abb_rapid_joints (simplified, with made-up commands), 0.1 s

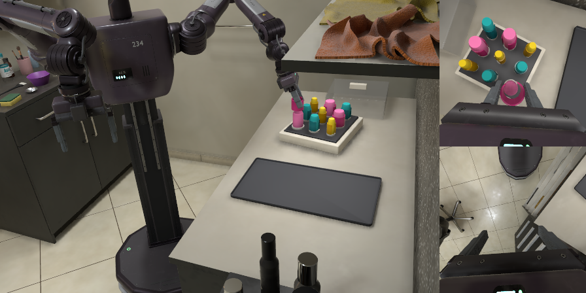R joints 135 17 -129 82 -75 45 146, 540 -134 328, 0 0 -100, 0 100 0, 110. L joints 60 141 -84 131 -51 -10 -35, 185 583 156, 18 34 -92, 89 -46 0, 47. Torso joints 767. Base. Camera 1476 4 780, -85 17 -49, 24 97 -9
T_ROB_R: MoveAbsJ [135.4,16.9,-128.6,82.0,-75.3,45.5,146.0], v10, fine, tool0;
T_ROB_R: g_MoveTo 110.0;
T_ROB_L: MoveAbsJ [59.7,141.4,-84.3,131.2,-51.0,-10.4,-34.7], v10, fine, tool0;
T_ROB_L: g_MoveTo 46.6;
Set_torso [767.3];
Set_base [0.0,0.0,0.0];

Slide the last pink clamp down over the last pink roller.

T_ROB_R: MoveAbsJ [135.4,16.8,-128.5,82.0,-75.3,45.5,146.0], v10, fine, tool0;
T_ROB_L: MoveAbsJ [59.7,141.0,-85.4,130.6,-50.1,-10.9,-35.3], v50, fine, tool0;
T_ROB_L: g_MoveTo 43.2;
